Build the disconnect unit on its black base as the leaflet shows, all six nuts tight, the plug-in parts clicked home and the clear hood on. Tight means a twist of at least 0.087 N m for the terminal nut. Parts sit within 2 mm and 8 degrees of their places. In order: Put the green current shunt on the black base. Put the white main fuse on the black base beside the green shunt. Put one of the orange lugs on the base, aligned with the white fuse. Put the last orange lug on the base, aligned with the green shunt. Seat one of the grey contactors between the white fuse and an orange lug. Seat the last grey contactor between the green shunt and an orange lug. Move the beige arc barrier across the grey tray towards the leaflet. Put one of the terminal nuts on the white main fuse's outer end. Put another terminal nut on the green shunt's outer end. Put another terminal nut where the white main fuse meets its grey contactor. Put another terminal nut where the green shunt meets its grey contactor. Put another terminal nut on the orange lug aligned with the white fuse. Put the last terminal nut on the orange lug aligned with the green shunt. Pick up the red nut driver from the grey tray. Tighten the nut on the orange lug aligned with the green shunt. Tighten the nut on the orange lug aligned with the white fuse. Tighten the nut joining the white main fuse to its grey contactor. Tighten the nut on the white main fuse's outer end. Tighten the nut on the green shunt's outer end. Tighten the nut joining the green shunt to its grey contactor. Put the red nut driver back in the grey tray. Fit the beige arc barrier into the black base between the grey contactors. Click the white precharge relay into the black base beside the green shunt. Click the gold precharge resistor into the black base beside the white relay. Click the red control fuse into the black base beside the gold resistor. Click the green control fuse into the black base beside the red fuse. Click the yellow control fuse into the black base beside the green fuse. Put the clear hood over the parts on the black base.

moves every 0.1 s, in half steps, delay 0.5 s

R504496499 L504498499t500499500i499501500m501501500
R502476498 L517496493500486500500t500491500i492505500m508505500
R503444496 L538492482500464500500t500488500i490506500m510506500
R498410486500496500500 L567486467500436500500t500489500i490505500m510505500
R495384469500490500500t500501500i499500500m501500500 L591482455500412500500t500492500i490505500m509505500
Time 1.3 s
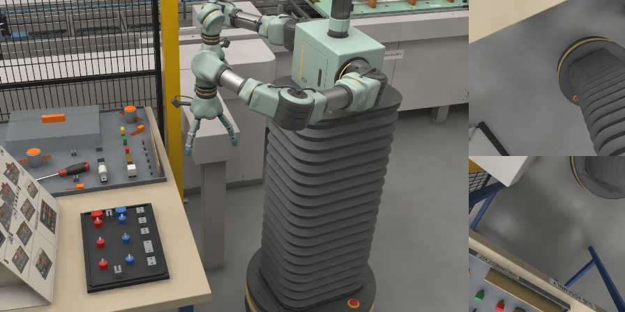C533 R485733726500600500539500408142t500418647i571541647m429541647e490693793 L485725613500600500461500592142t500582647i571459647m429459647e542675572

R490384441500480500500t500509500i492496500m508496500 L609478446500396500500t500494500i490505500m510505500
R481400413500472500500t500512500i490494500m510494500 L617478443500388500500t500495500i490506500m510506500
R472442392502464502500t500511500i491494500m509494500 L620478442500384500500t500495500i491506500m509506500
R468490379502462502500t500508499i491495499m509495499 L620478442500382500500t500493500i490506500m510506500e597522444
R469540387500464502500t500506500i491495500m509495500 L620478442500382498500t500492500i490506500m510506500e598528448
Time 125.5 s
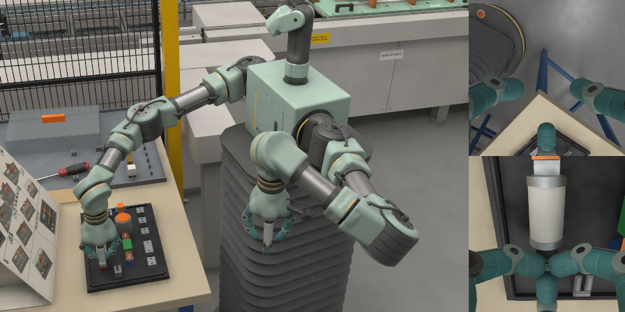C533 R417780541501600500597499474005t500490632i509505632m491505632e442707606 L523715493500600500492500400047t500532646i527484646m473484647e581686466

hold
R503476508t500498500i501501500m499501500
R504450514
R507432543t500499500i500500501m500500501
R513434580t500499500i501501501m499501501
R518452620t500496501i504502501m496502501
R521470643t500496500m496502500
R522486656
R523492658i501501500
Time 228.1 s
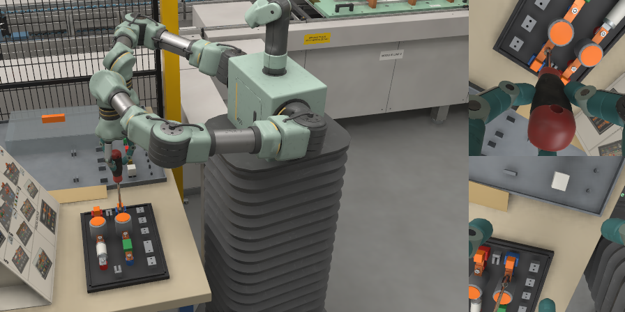C533 R421735638500600500600500500103t500440646i552530647m449530647e426678708 L423730589500600500505500400025t500525646i517491647m485492646e468681536

L504496499500434500500t501475487
Lt501475487
Lt501477489i477522482m514510491
Lt501481492i482519487m510508494
Lt501481492i481519486
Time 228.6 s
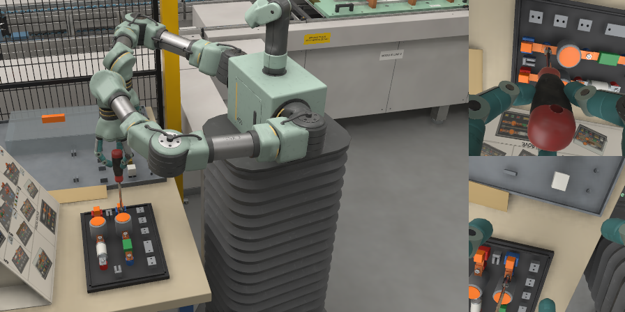C533 R421735638500600500600500500103t500440646i552530647m449530647e426678708 L423730589500600500590500457025t500525646i517491647m485492646e467689537

L502498499t501481492
L499500503t501478490
L498502504
L499508503
L501510502500526500500
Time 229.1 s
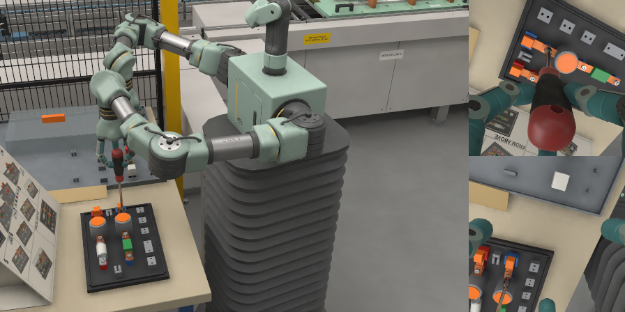C533 R422735638500600500600500500103t500440646i552530647m449530647e426678708 L423730589500600500594500467026t500525646i517491647m484492646e467689537

L503508498500570500500
L503504498500614500500t501478490i479520485m512509494
L503504498500642500500t501476489i477521482m515510492
L503504498500654500500t501474487i474523479m518512489e502478499
L503504498500656500500t501474487i473523478m519512488
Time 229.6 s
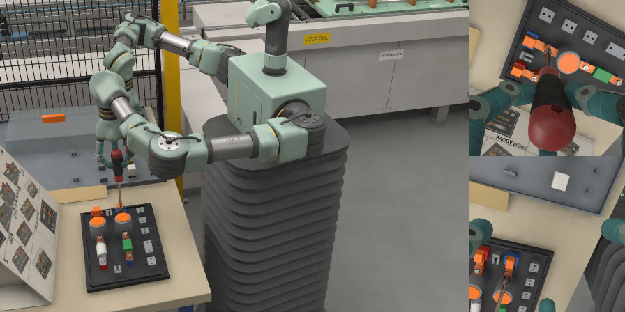C533 R422735638500600500600500500103t500440646i552530647m449530647e426678708 L422731590500600500594500465026t500525646i517491647m484492646e467690538

L505504497500658500500t501475487i475523480
L505504497500658500500t501475487
L505504497500658500500
L505504497500658500500
L505504497500658500500
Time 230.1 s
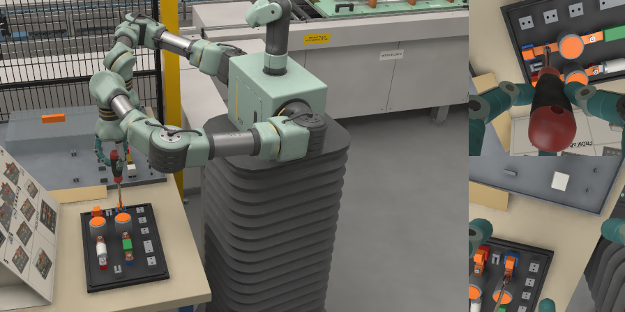C533 R422735638500600500600500500103t500440646i552530647m449530647e426678708 L422731590500600500544500410025t500525646i517491646m485492646e467685538

L505504497500658500500
L505504497500658500500
L505504497500658500500
L503504498502658499500t501475487m518512489e504488499
L503504498502658499500t501474487
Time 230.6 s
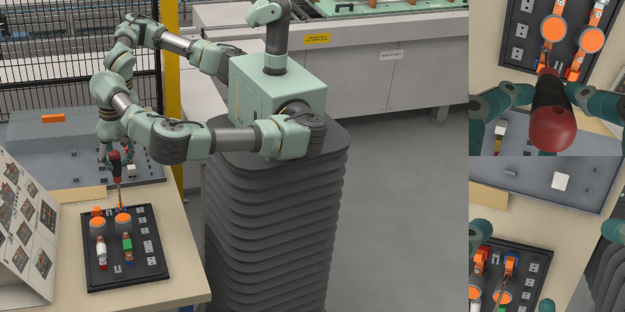C533 R422735638500600500600500500103t500440646i552530647m449530647e426678708 L422731590500600499435500424025t500525646i517491646m485492645e468678537

L503504498502658499500t501474487
L503504498500658500500t501475487
L504504499500658500500t501475487
L504502499500658500500t501474487
L504502499502658499500t501474488m517512490
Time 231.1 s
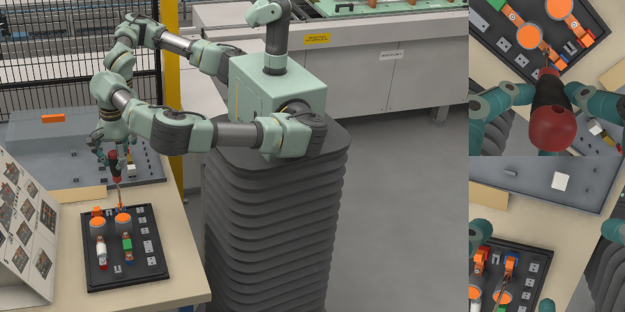C533 R422735638500600500600500500103t500440646i552530647m449530647e426678708 L422731589500600500402500520025t500525646i517491646m485492645e469673537

L504502499502658499500t501474488
L504502499502658499500t501474487
L506502498500658500500t501474487
L504502499500658500500e499498506
L506502498500658500500
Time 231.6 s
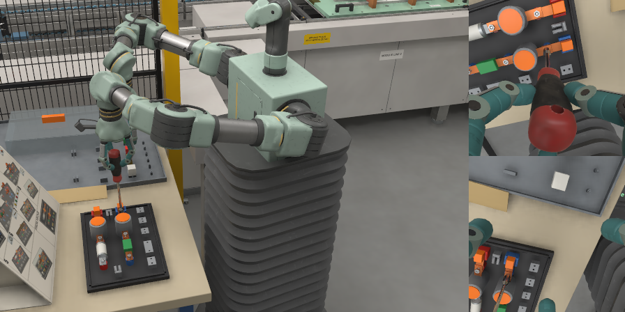C533 R422735638500600500600500500103t500440646i552530647m449530647e426678708 L422731589500600500469500595025t500525646i517491646m485492645e470668538

L504500499500626500500
L503494498500568500500
L503492498500492500500
L504492499500422500500t501477489i478522483m514510492
L504492499500372500500t501481492i483518488m510507495
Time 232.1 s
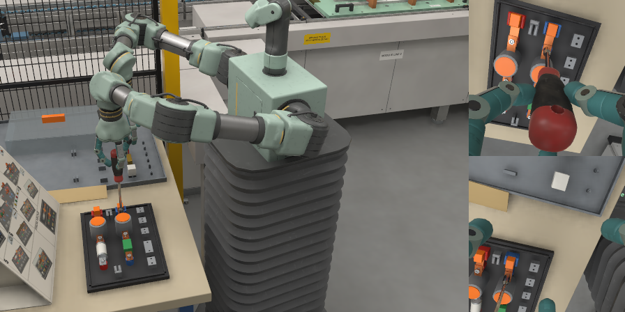C533 R422735638500600500600500500103t500440646i552530647m449530647e426678708 L422731589500600500560500580025t500525646i517491646m485492645e471666538

L504494499500348500500t501480491i481519486m511508494
L504496499500338500500t501476489i477521483m514510492
L503498498500336500500t501473486i474523479m517512489
L503498498500334500500t501473486i473523478m519512488e493524497
L503496498500334500500t501474487
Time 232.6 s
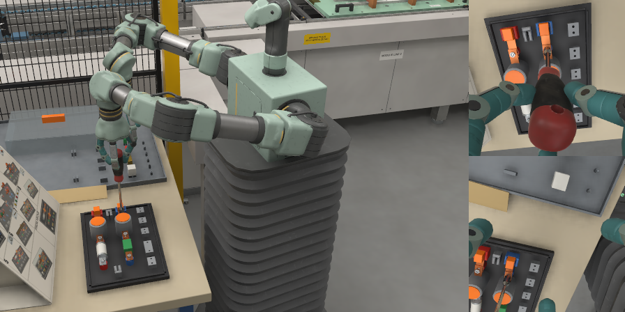C533 R421735638500600500600500500103t500440646i552530647m449530647e426678708 L422731589500600500567500574026t500525646i517491647m484492646e471665538

L504496499501334502500t501474488i475523480
L504498499500336500500t501474488m518512489
L504498499500336500500t501474487
L504498499500336500500
L504496499500334500500e493528500
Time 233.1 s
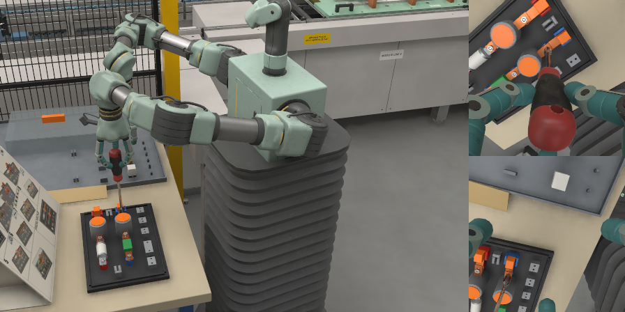C533 R422735638500600500600500500103t500440646i552530647m449530647e426678708 L422731589500600500474500597025t500525646i517491646m485492646e471667538

L504496499498334501500
L504496499500334500500
L503498498500336500500
L503498501500336500500
L502498499500336500500e490538507
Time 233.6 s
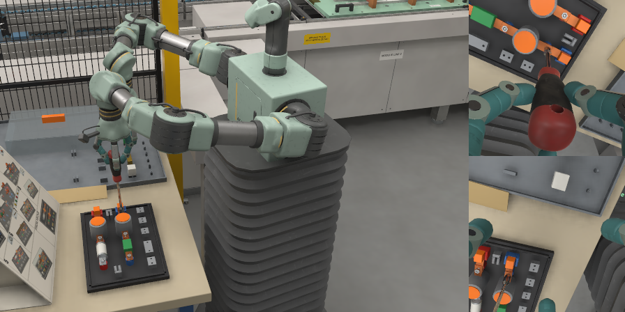C533 R422735638500600500600500500103t500440646i552530647m449530647e426678708 L422731589500600500400500508025t500525646i517491646m485492646e470672537

L503496501500336500500
L504496499500334500500
L504496499500334500500
L504498499500334500500
L504498499500336500500
